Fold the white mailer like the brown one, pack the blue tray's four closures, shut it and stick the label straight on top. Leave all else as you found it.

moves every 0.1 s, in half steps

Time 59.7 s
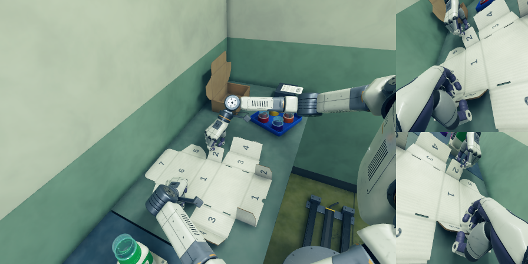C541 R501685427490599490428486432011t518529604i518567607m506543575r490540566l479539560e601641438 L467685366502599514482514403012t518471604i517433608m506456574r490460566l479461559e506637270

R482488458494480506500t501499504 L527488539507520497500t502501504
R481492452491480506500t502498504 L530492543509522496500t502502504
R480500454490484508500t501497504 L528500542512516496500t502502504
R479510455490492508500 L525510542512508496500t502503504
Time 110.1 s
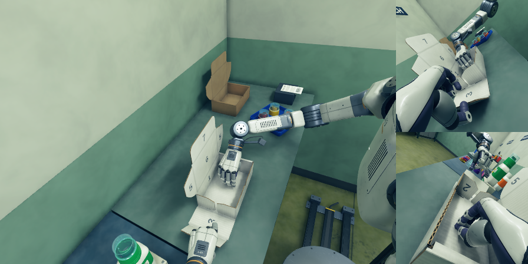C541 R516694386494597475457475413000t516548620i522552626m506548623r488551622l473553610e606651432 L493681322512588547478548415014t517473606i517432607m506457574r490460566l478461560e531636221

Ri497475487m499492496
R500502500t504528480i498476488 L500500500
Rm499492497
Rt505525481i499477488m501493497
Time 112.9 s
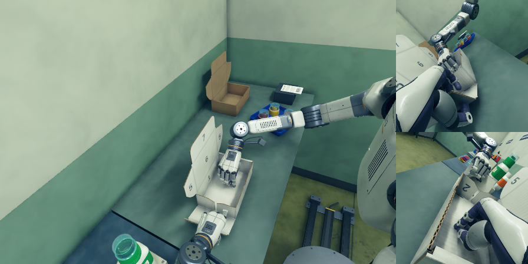C541 R515695385494597475456475414000t515544619i523550626m504545621r488551621l473553610e606651431 L500686335517592536460540418016t517475607i517432607m506457574r490460566l479461560e524642233

L513462535480500509500
L516468539474500512500t500498498
L518474542467500515500t500497498
L518480542466500516500
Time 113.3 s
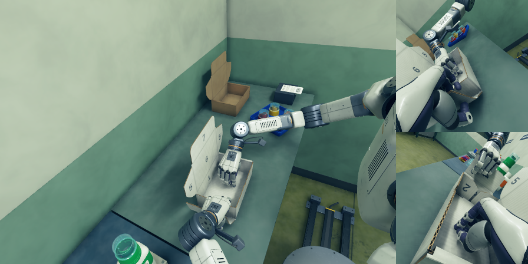C541 R515695385494597475456475414000t515542619i522550625m504546621r488551622l473553610e606651431 L503679341509598518457520412015t518475606i517432607m506457574r490460566l479461559e517638239

Rt499498501i500501500m499505504 L518484542466498516500l501501500
Rt502515495i499491497m500500502 L518490542466498516500
Rt504529485i498483491m500496499 L518494542466500516500
Rt506533481i497480489m501494498 L516498541466500516500t499497500l500501501
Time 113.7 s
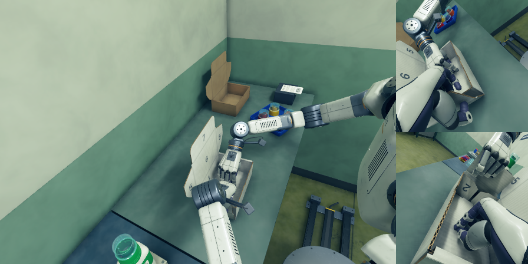C541 R515695385494597475456475414000t514546619i522549625m503546622r488551622l473553610e606651431 L507677348497600494456493410015t517474606i517432607m506457574r490460566l479461559e510637252

Rt506530482i497479488 L514500537466498516500
Ri499477487 L503498514476498511500
Rt507528482 L488494485
L479484463504500498500t500497499
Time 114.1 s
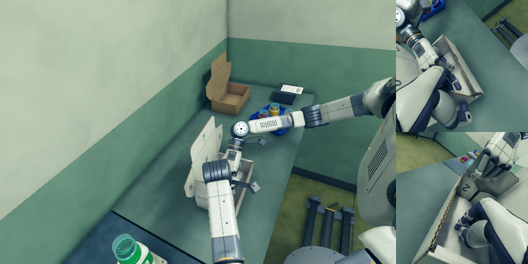C541 R516695386494596474456474414000t514549618i521550625m503547622r488551622l473553610e606651431 L508676350489597478458475413014t517474607i517432607m506457574r490460567l479462560e506635261

Rt506527483i498478489 L475476453510500495500l501500500
Rt504520488i499483492m501495499 L479466463510492495500l500499499
Rt503512493i500487495m501497500 L483456478508480495500
Rt502505496i501491497m501499501 L483450482510474495500t501500500
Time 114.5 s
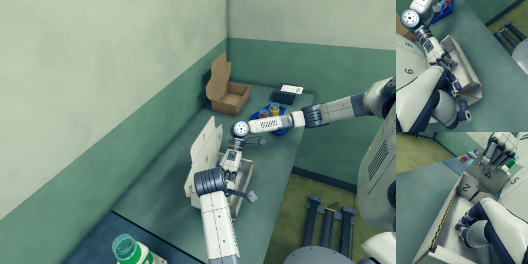C541 R516694386494597475456475414000t514549619i522551626m503547622r488551622l473553610e606651431 L504668343493598484463483409012t517472606i517432607m506457574r490460567l479461559e507631251

Rt500497500i500496499m500501502 L479452477516474494500t501501500
Rt498489503i497505502m500504504 L479464465523482493500t500502500
Rt498490503 L479482458531492492500e536476414
L479494455535496489500
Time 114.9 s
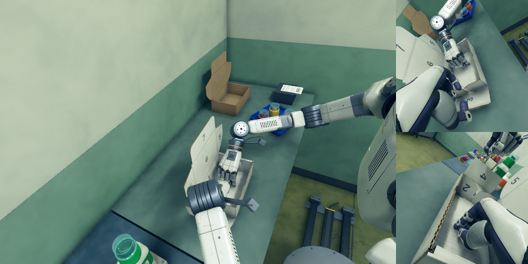C541 R515695386494597475456475414000t515547618i523550626m504546622r488551622l473553610e606651431 L500660336499600500475500403014t517473606i517432607m506457574r490460567l479461559e512627236

Rt498491502m499504504 L479496455537498490500
Ri501502501m499505504 L479498458537498490500
Rt497491502 L480504461537498490500
Rm499505504 L480514464536498492500
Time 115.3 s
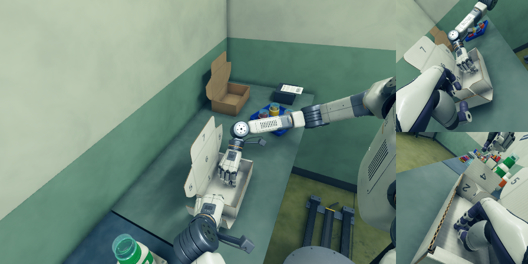C541 R515695386494597475456475414000t515545618i524551626m504546622r488551622l473553610e606651431 L497659328506596527478528407014t517473606i517432607m506457574r490460567l479461559e522622221

L482524469536498492500
L482534472537498490500
L483540475537498490500
L483538478533498493500
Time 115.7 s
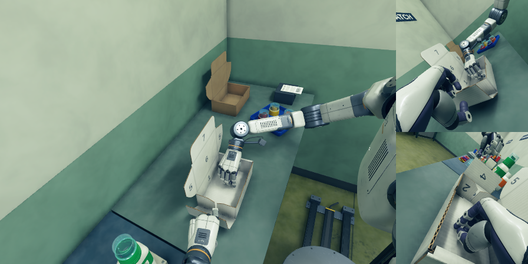C541 R515695386494597475456475414000t514542618i524551626m504546622r488551622l473553610e606651431 L494665322511585552482553417014t517473606i517432607m506457574r490460567l479461559e530627216

Ri499500500 L487532482528498494500
Rt498496501m499505504 L490524489519498496500
Ri499499500 L492516495514500497500
L494508498
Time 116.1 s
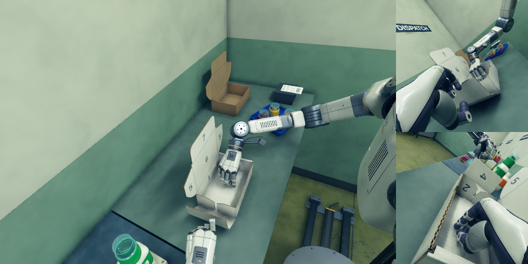C541 R516695386494597475456475414000t514540619i523551626m504546622r488551622l473553610e606651431 L492669320513575565485566427014t517473606i517432607m506457574r490460567l479461559e536635217

Rt499500501i499497499m499504504 L497506501
Rt501517494i498488495m500500501
Rt504531485i497481490m500495499
Rt505535480i496479488m501494497
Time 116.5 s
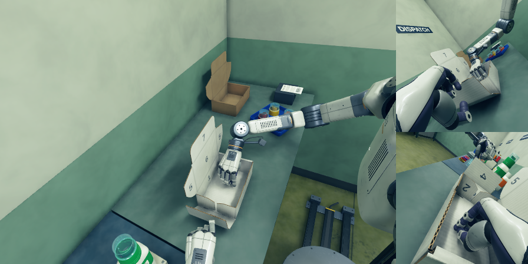C541 R516695385494597475456475414000t514545618i523548625m503546622r488551622l473553610e606651431 L492670320514574566485567427014t517473606i517432607m506457574r490460567l479461559e536636217

Rt505531482
Rt506529483m502493497
L495502504
hold
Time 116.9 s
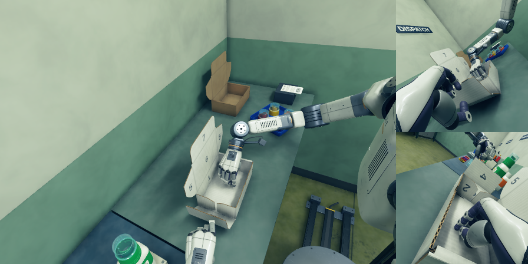C541 R516694386494597474456475414000t513550618i521549625m503547622r488551622l473553610e606651431 L492670320514574565485567427014t517473606i517432607m506457574r490460567l479461559e536636218

R502522501502500497500
Rt506523486i498480490m502494498
Rt504517490i499485493m502496499
Rt503509495i500489496m501498501 Lt500501501i500500501
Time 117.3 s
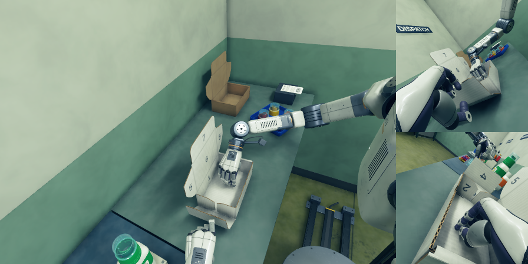C541 R516694386494597475456475414000t513549619i519551626m503547622r488551622l473553610e606651431 L492670320514574565485567427014t517473606i517432607m506457574r490460567l479461559e536636218

R502522501t502502498i502492498m500499502 Lt501504506i499495508m500499505r500500501
Rt500494501i504495499m500502503 Lt501515516i498482516m499496524r500503514l501503508
Rt498491501i499501500m500504503 Lt500528517i502469515m498472544r498484544l500497531
Lt500532510i505470507m498448542r496454553l496470547
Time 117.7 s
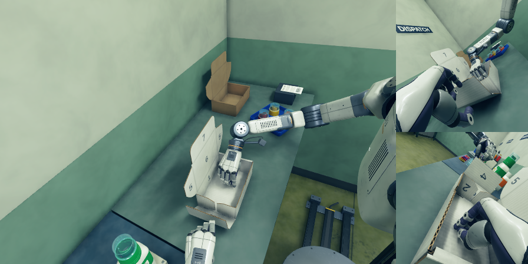C541 R515695386494597475456475414000t515546619i523550626m504546622r488551622l473553610e606651431 L491670320514574566485567427042t518489622i516412624m505451601r490462586l480464571e536636218

Rt498493502m499505504 Lt499523501m499448524r498439537l491439535
Ri500502500 Lt498511498i503494499m500467507r500453512l492444512
Rt498494502 Lt498504499m500483500r501478499l498469496
Lt498502500r500488498l500487494
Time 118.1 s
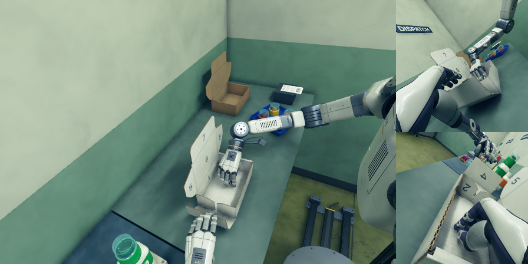C541 R515695385494597475456475414000t515544619i523550625m504545621r488551622l473553610e606651431 L492670320514574565485567427096t516511623i521395624m504398626r488400623l472404607e536636218

Ll500491495
hold
Rt498494502i501503501m498506505 L496502500t500493501i500506501m500507500r500507500l500508504
L493502488t500489501i500512501m500512500r500511500l500511505
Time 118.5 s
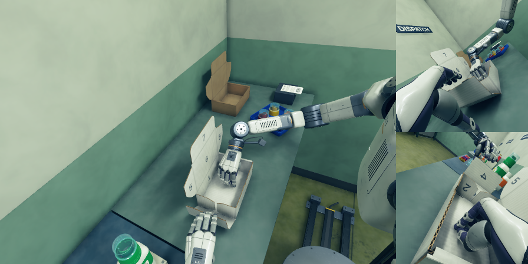C541 R515695385494597475456475414000t515544618i523550626m504545621r488551622l473553610e606651431 L491670320514574565485567427096t515510623i521396625m504395625r487396622l472401605e536636218

Rt498493501 L490506482501500498500t500485501i500514500m500512500r500511500l500511504
L495520492506500499500t500487500i500511500m500512500r500511500e507512504
L502534508511500498500t500489500i500510500m500512500r500511500l500505501e509528515
Ri500501500 L505536518t500487500m500505500l500502500
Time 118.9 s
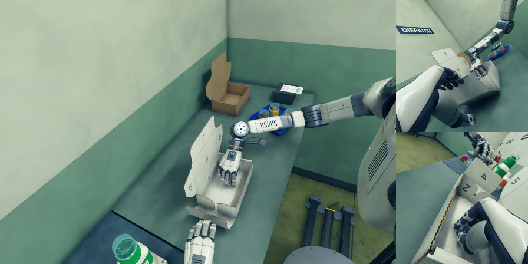C541 R516695385494597475456475414000t514539619i523551626m503546622r488551622l473553610e606651431 L491673318514571569486570430066t515494624i521413625m504412625r488411622l472412609e537638219

Rt500507498i499495498m499503503 L506530520t500496500m500504500l500502500
Rt503523491i498486494m500499501 L507522526t501487499i500506500m500504500r500502500
Rt505536481i497481489m501495498 L511516531t500502500i500501500m500502500
Rt506534482i495484491m501494498 L514510537i500499500m500501500
